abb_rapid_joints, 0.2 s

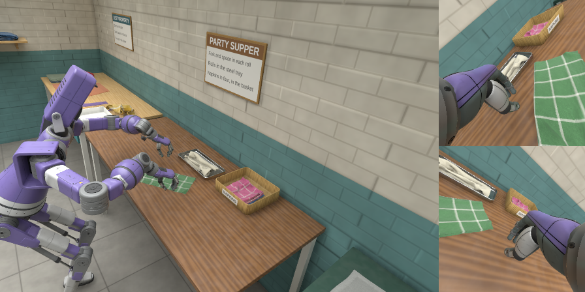R joints 118 55 -88 115 48 -66 63, 581 -172 107, 13 0 -99, 99 10 13, 20, tips 15 29 124, 21 64 125, 4 64 125, -12 64 122. L joints 102 46 -65 107 47 -76 50, 605 152 108, 9 0 -100, -99 12 -9, 20, tips 15 -29 125, 21 -64 126, 4 -64 125, -13 -65 121. Torso joints 341. Base. Camera 442 -1284 937, 29 84 -46, 95 -30 7
T_ROB_R: MoveAbsJ [118.2,54.9,-88.4,114.8,47.7,-66.0,63.0], vmax, fine, tool0;
T_ROB_R: g_MoveTo 19.9;
T_ROB_R: Set_thumb [15.0,29.3,124.2];
T_ROB_R: Set_index [21.2,64.0,125.3];
T_ROB_R: Set_middle [3.9,64.5,125.2];
T_ROB_R: Set_ring [-12.2,64.4,121.6];
T_ROB_L: MoveAbsJ [101.9,45.8,-65.2,106.6,46.8,-75.8,49.8], vmax, fine, tool0;
T_ROB_L: g_MoveTo 20.3;
T_ROB_L: Set_thumb [15.1,-29.0,124.6];
T_ROB_L: Set_index [20.9,-64.3,125.5];
T_ROB_L: Set_middle [3.9,-64.2,125.3];
T_ROB_L: Set_ring [-12.6,-64.7,121.5];
Set_torso [341.3];
Set_base [0.0,0.0,0.0];

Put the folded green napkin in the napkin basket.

T_ROB_R: MoveAbsJ [118.2,51.5,-88.2,113.1,47.1,-68.9,65.5], vmax, fine, tool0;
T_ROB_R: g_MoveTo 32.0;
T_ROB_R: Set_thumb [15.0,21.3,124.2];
T_ROB_R: Set_index [21.2,72.0,125.3];
T_ROB_R: Set_middle [3.9,71.5,125.2];
T_ROB_R: Set_ring [-12.2,72.4,121.7];
T_ROB_L: MoveAbsJ [101.7,46.4,-64.8,105.9,48.7,-73.9,47.3], vmax, fine, tool0;
T_ROB_L: g_MoveTo 30.7;
T_ROB_L: Set_thumb [15.1,-22.0,124.6];
T_ROB_L: Set_index [20.9,-71.3,125.6];
T_ROB_L: Set_middle [3.9,-71.2,125.3];
T_ROB_L: Set_ring [-12.6,-71.8,121.5];
